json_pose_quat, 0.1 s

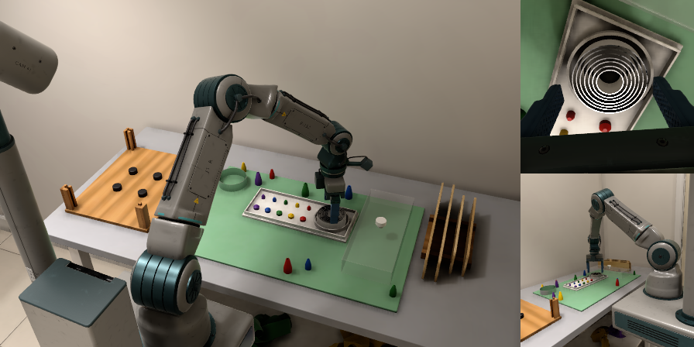R 593 -158 64, 0 0 -100, -88 -48 0, 90. Base. Camera -516 -505 1026, 72 36 -59, 42 -90 -4
{"arm": {"position": [0.593, -0.158, 0.064], "rotation": [0.000, -0.859, 0.511, -0.001], "gripper": 0.090}, "base": [0.000, 0.000, 0.000]}

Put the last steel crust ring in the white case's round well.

{"arm": {"position": [0.602, -0.108, 0.084], "rotation": [-0.001, -0.860, 0.511, 0.000]}, "base": [0.000, 0.000, 0.001]}
